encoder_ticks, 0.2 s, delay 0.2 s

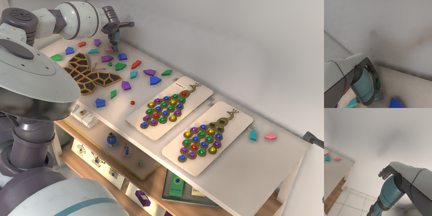R joints -22 112 44 113 73 -52 51, 720 -381 263, 0 0 -100, 100 0 0, 119, tips 21 -14 152, 30 130 154, 6 130 155. L joints 105 60 -104 52 63 -50 71, 804 802 5, -1 0 -100, -50 -87 0, 7, tips 24 -38 133, 26 -76 135, 9 -55 92. Torso joints 447. Base. Camera 2 -543 1083, 45 56 -69, 77 -64 -1
1797,3327,2553,3335,2876,1460,2627,119,21,-14,152,30,130,154,6,130,155,3247,2734,862,2644,2759,1482,2858,7,24,-38,133,26,-76,135,9,-55,92,447,0,0,2048

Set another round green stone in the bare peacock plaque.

1796,3328,2553,3335,2876,1460,2627,119,21,-14,152,30,130,154,6,130,155,3241,2731,863,2638,2759,1487,2859,0,24,-41,133,27,-71,135,9,-54,92,447,0,0,2048
